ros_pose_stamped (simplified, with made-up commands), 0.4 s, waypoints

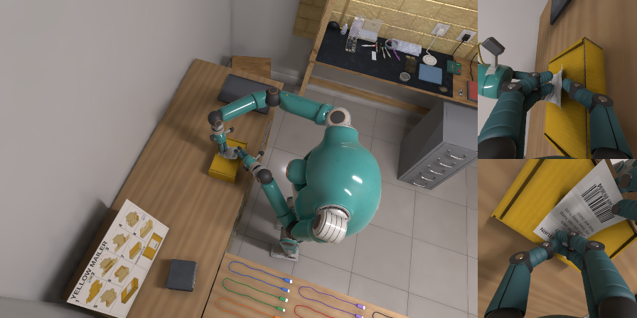R 535 -137 86, -15 11 -98, -66 73 18, 0, tips 0 -1 142, 12 5 146, -12 2 145. L 438 -128 114, 64 -64 -42, -53 4 -85, 13, tips 0 15 145, 12 -15 146, -12 -15 146. Base. Camera 309 646 1510, 8 -46 -88, -97 -24 4
right_pose: {position: {x: 0.5352, y: -0.1371, z: 0.0855}, orientation: {x: 0.360, y: -0.928, z: -0.077, w: 0.051}}
right_gripper: {position: 0.0000}
right_thumb: {thumb_x: 0.0000, thumb_y: -0.0012, thumb_z: 0.1417}
right_index: {index_x: 0.0115, index_y: 0.0046, index_z: 0.1459}
right_middle: {middle_x: -0.0115, middle_y: 0.0023, middle_z: 0.1446}
left_pose: {position: {x: 0.4385, y: -0.1282, z: 0.1136}, orientation: {x: -0.455, y: 0.710, z: -0.525, w: 0.115}}
left_gripper: {position: 0.0129}
left_thumb: {thumb_x: 0.0000, thumb_y: 0.0153, thumb_z: 0.1454}
left_index: {index_x: 0.0115, index_y: -0.0147, index_z: 0.1465}
left_middle: {middle_x: -0.0115, middle_y: -0.0148, middle_z: 0.1464}
base: {forward: 0.0000, left: 0.0000, turn_left: 0.000}

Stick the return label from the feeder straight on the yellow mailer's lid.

right_pose: {position: {x: 0.5344, y: -0.1383, z: 0.0783}, orientation: {x: 0.358, y: -0.929, z: -0.074, w: 0.056}}
right_thumb: {thumb_x: 0.0000, thumb_y: -0.0052, thumb_z: 0.1427}
right_index: {index_x: 0.0115, index_y: 0.0069, index_z: 0.1466}
right_middle: {middle_x: -0.0115, middle_y: 0.0053, middle_z: 0.1466}
left_pose: {position: {x: 0.4363, y: -0.1275, z: 0.1126}, orientation: {x: -0.456, y: 0.710, z: -0.524, w: 0.114}}
left_gripper: {position: 0.0134}
left_thumb: {thumb_x: 0.0000, thumb_y: 0.0163, thumb_z: 0.1453}
left_index: {index_x: 0.0115, index_y: -0.0148, index_z: 0.1464}
left_middle: {middle_x: -0.0115, middle_y: -0.0142, middle_z: 0.1468}
base: {forward: 0.0000, left: -0.0001, turn_left: 0.000}
